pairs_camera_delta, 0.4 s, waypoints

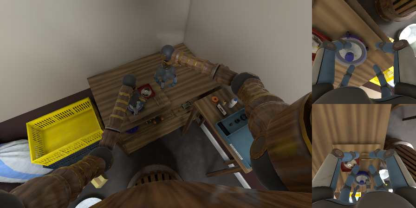R 63 -142 1047, 0 49 87, -30 83 -47, 47, tips 0 -34 179, 34 0 179, 0 33 179, -33 0 179. L -170 22 1046, -9 52 85, 42 79 -44, 100, tips 0 59 179, 61 -2 180, 0 -60 179, -60 0 179. Camera 1009, 0 -49 -87

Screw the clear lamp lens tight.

R: position x=+0 y=-1 z=+2 rotation rx=+0.0 ry=+0.1 rz=+0.0 grip=+1 thumb thumb_x=+0 thumb_y=+0 thumb_z=+0 index index_x=+1 index_y=+0 index_z=+0 middle middle_x=+0 middle_y=+1 middle_z=+0 ring ring_x=+1 ring_y=+0 ring_z=+0 | L: position x=-4 y=+7 z=-4 rotation rx=-0.6 ry=-0.2 rz=+0.1 index index_x=+0 index_y=+2 index_z=-1 middle middle_x=+0 middle_y=+0 middle_z=+0 ring ring_x=+0 ring_y=+0 ring_z=+0
